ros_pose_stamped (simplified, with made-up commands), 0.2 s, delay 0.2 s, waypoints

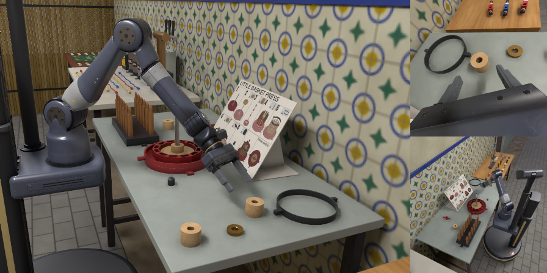R 504 -425 77, 34 -69 -64, -90 -44 0, 79. Base. Camera -16 -1335 587, 38 86 -33, 92 -40 3
pose: {position: {x: 0.5044, y: -0.4250, z: 0.0773}, orientation: {x: 0.769, y: -0.480, z: 0.358, w: 0.222}}
gripper: {position: 0.0791}
base: {forward: 0.0000, left: 0.0000, turn_left: 0.000}

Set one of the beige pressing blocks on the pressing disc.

pose: {position: {x: 0.5300, y: -0.4876, z: 0.0722}, orientation: {x: 0.743, y: -0.520, z: 0.346, w: 0.242}}
base: {forward: 0.0000, left: 0.0002, turn_left: 0.000}
